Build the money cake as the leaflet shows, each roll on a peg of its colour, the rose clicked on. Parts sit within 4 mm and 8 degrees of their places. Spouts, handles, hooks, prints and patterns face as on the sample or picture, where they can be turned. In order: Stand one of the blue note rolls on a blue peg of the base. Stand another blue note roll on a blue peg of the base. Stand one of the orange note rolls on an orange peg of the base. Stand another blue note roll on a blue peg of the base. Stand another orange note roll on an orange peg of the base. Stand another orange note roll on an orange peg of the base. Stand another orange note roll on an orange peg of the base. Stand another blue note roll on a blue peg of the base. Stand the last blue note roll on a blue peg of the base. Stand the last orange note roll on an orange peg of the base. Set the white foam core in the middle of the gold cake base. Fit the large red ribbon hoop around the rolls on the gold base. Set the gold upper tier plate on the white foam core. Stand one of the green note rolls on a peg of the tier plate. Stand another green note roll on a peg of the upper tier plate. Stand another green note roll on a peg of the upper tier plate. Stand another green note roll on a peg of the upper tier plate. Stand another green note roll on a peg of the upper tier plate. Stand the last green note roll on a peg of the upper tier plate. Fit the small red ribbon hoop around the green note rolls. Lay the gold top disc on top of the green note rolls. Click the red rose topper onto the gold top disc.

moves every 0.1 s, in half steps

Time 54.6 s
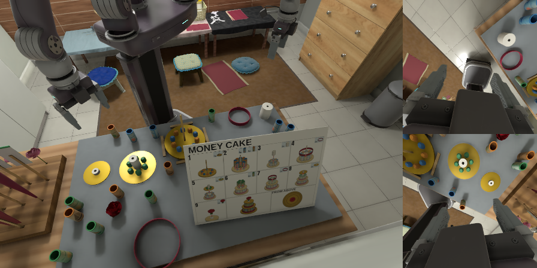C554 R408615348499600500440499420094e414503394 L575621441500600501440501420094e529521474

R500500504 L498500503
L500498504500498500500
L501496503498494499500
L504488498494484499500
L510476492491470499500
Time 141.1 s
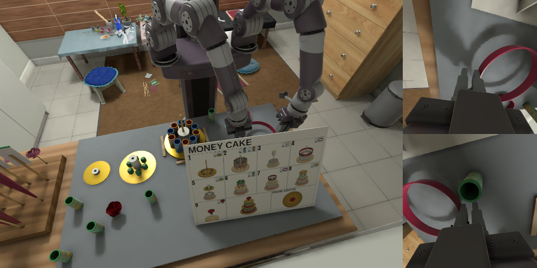C554 R531673364517598503403517486012e492564399 L576672371482598497403482486012e569560411

R441390501 L436390501
R410382501 L408382500
R391382501 L387382501
R380384501 L377384502501500503500
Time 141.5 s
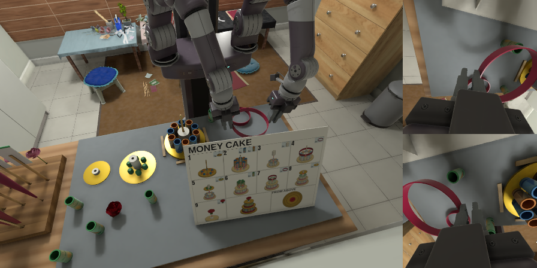C554 R518652364518598502403518486012e478546407 L562652371483598497402483486013e556544421

R377390502 L373388500
R377410502 L373408500
R377434502 L374434502
R377466502 L377464502
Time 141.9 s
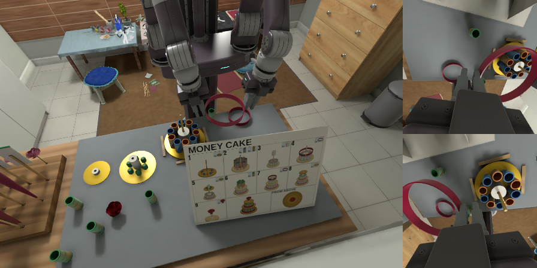C554 R492632364518598502403518486012e462535417 L536631370483598497402483486013e544536430

R377492502 L377492502
R377526502 L379526503
R381556502 L383556503501500503500
R399586504 L403584501
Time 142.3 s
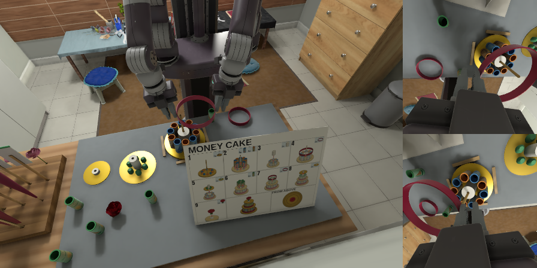C554 R463635363518598503403519486012e453536415 L508634370483598497403483486013e533539426

R421600503499500502500 L425600500
R451596503 L454598502
R476580504 L479582504
R492552505 L495550504
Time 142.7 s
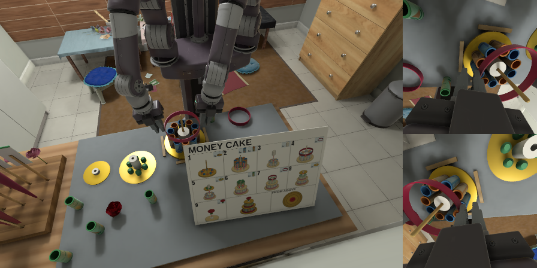C554 R452655363518598504403519486013e447545405 L496654369482598498403482486013e524550417

R499526506 L501524503
R500508504 L502508504
hold
hold
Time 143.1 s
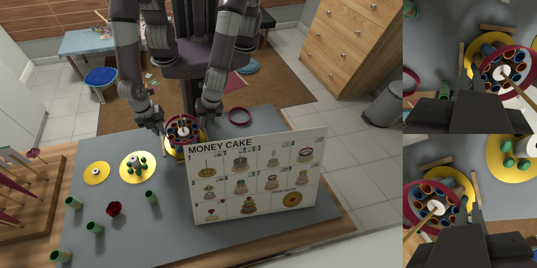C554 R451659364518598503403518486013e447547403 L496658370482598497403482486013e524551416

hold
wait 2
R505498503 L502498501
hold
R505498503 L502498501
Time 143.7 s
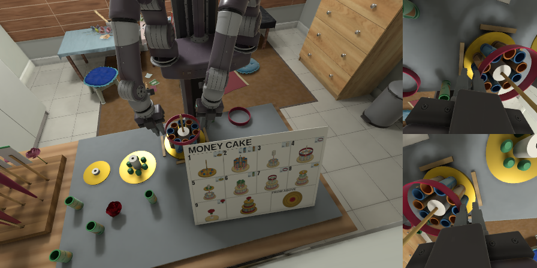C554 R452659364518598503403518486012e447547403 L496658370482598497403482486013e524551416

hold
hold
hold
R501500503 L501502503
R502504504 L502506504
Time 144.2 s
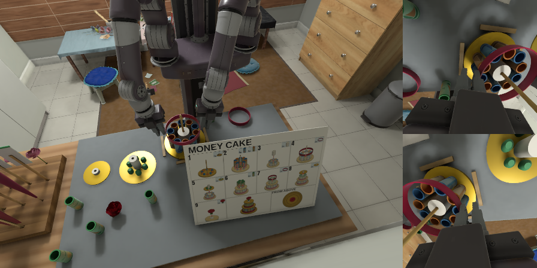C554 R452659364518598503403518486013e447547403 L496658369482598497403482486013e524551416

R502508504 L502508504
R501512503 L502510504
R501512503 L501514503
R501516503 L501518503
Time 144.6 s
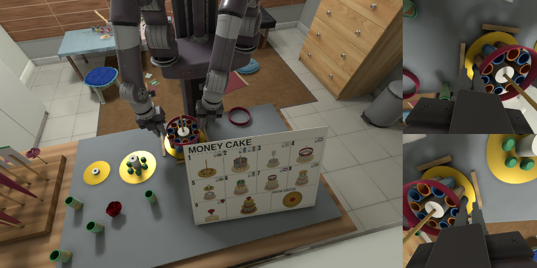C554 R452661364518598503403518486012e447548402 L496660370482598497403482486013e524553415

R502530501 L501530503
R502548501 L501546503
R502556501 L502558501
R502556504 L502558501
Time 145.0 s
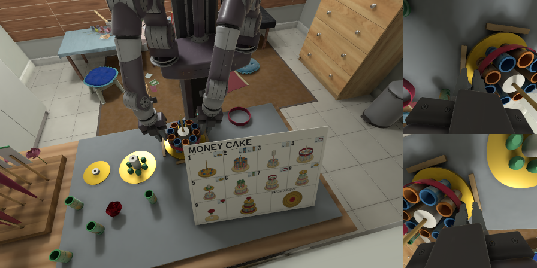C554 R452669364518598503403518486013e446554397 L496668370482598498403482486013e522559411

R502542504 L502542501
R501522503 L502520504
R496506502 L505506503
R494500501 L509500505
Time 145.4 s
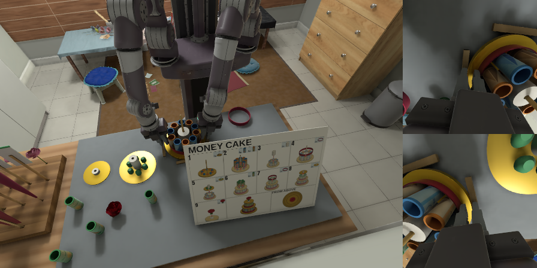C554 R452677364518598503403518486013e445559394 L496676370482598497403481486013e521563409

R493498500 L510498504
R493496500 L511498502
R492490498499496502500 L512496503
R493480493498488503500 L521490508499500497500
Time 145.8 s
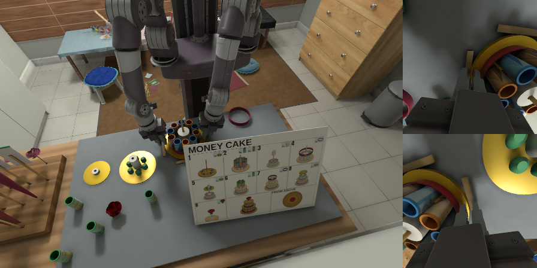C554 R450676363518598503403518485013e445559394 L498676370481598497403481486013e523563409

R484456483496472507500 L547480515499502494500
R474434474493456512500 L577468524501504491500
R463422461491438515500 L605454532502506489500
R454428453493424519533 L624448539501508487531
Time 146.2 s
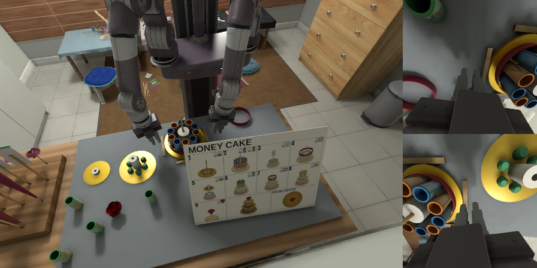C554 R444665358510600502411510455013e445552397 L513670375486599498402486489013e530555413

R450450448496418521500 L635446541502508485500
R448474447499416521500 L633446540502508485500
R448490447502418520500 L616452534502506485500
R450498448504420521500 L594462530503504488500
